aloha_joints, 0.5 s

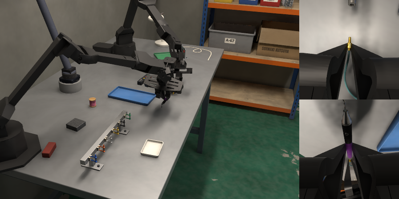R joints 44 44 63 27 53 -56, 448 11 38, 0 52 -85, -100 4 2, 9. L joints 37 29 92 21 40 109, 454 121 17, 14 -38 -91, -99 4 -17, 6. Camera 747 -1060 622, -29 83 -47, 94 34 2
[0.638, 0.513, 1.611, 0.361, 0.692, 1.897, 0.09, 0.769, 0.775, 1.095, 0.480, 0.927, -0.982, 0.13]

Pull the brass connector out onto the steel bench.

[0.655, 0.529, 1.583, 0.278, 0.715, 1.965, 0.00, 0.769, 0.775, 1.096, 0.480, 0.927, -0.982, 0.00]
